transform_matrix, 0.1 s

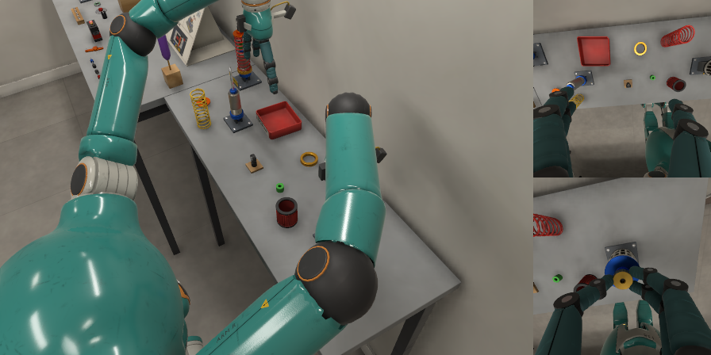R 515 61 139, 0 0 -100, 2 -100 0, 20, tips 0 -20 146, 12 18 147, -12 17 147. L 476 384 274, 0 0 -100, 0 -100 0, 126, tips 0 75 145, 12 -74 147, -12 -74 147. Base. Camera 240 -401 826, 18 64 -75, 94 -34 -7
right matrix: 1.000 0.018 -0.002 0.515 0.018 -1.000 0.000 0.061 -0.002 0.000 -1.000 0.139; gripper: 0.020; thumb: 0.000 -0.020 0.146; index: 0.012 0.018 0.147; middle: -0.012 0.017 0.147
left matrix: 1.000 0.001 0.000 0.476 0.001 -1.000 0.000 0.384 0.000 0.000 -1.000 0.274; gripper: 0.126; thumb: 0.000 0.075 0.145; index: 0.012 -0.074 0.147; middle: -0.012 -0.074 0.147
base: 0.000 0.000 0.000

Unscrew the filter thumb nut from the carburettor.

right matrix: 0.902 0.431 -0.002 0.515 0.431 -0.902 -0.001 0.060 -0.002 0.000 -1.000 0.140; gripper: 0.002; thumb: 0.000 -0.003 0.140; index: 0.012 0.007 0.143; middle: -0.012 0.007 0.143
